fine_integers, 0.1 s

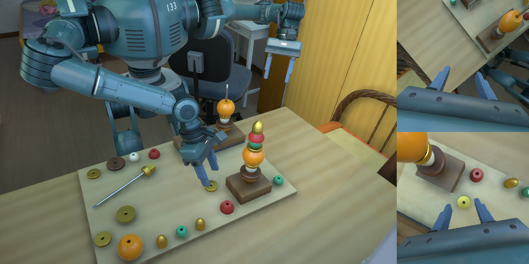R 503 1 848, 27 22 -94, 63 -77 0, 53. L 306 357 969, 27 -32 -91, -77 -64 0, 59. Base. Camera 958 -255 1404, -71 34 -62, 44 90 0
50273,86,84790,-28096,-10060,-4982,5273,30617,35707,96879,26302,-12294,5806,5947,0,0,0

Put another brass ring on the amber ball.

50263,183,82341,-28093,-10054,-4997,5273,30619,35706,96904,26301,-12293,5806,5947,0,-1,0
